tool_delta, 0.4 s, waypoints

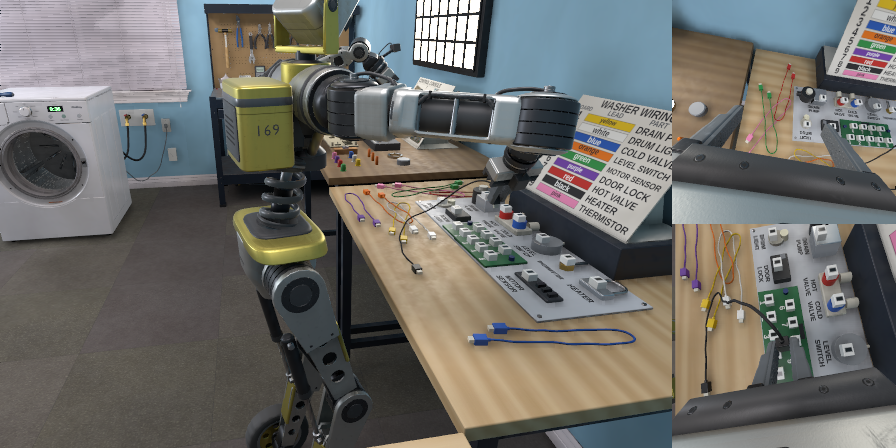R 384 366 1045, -7 84 54, 97 -7 23, 17. L 219 202 1488, 71 70 6, 9 0 -100, 110. Base. Camera 515, 0 39 92, 100 0 0

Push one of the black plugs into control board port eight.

R467520570503530509483 L500500500 B500500500
